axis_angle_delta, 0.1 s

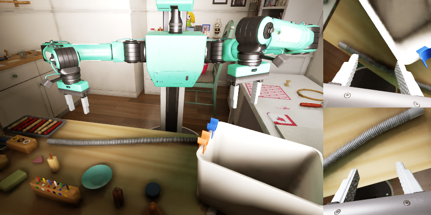R 499 -406 154, -1 0 -100, -31 -95 0, 64. L 619 198 257, 6 8 -100, 28 -96 -6, 64. Camera 1134 -51 512, -88 -2 -48, -3 100 0

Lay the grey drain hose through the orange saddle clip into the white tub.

right position: 0.4 -1.0 -0.7; rotation: 0.00 0.01 -1.00 8.5
left position: -2.0 0.9 0.5; rotation: 0.20 -0.24 0.95 7.9
